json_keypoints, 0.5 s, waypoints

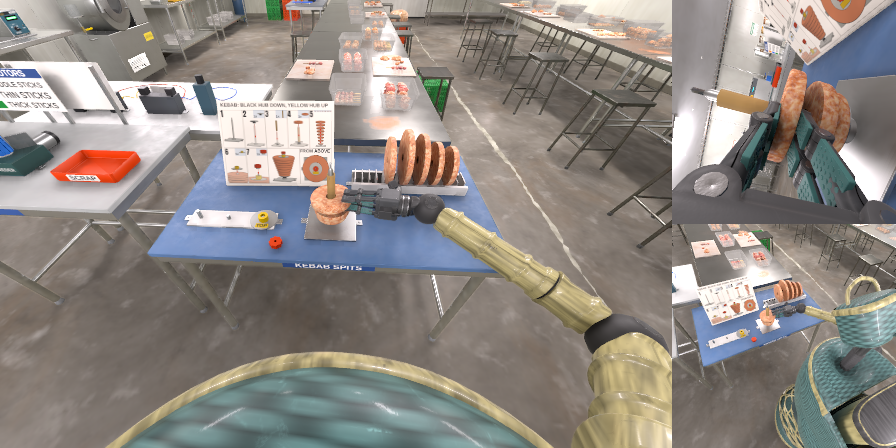R 703 31 811, 11 99 -5, -1 -5 -100, 20. Base. Head 6 47. Camera 130 8 1316, 68 7 -73, 11 -99 0
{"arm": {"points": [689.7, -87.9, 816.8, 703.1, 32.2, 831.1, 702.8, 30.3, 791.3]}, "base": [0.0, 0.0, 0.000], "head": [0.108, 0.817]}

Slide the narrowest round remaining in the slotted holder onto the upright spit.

{"arm": {"points": [689.8, -87.5, 817.4, 703.2, 32.9, 837.7, 702.8, 30.4, 785.6]}}
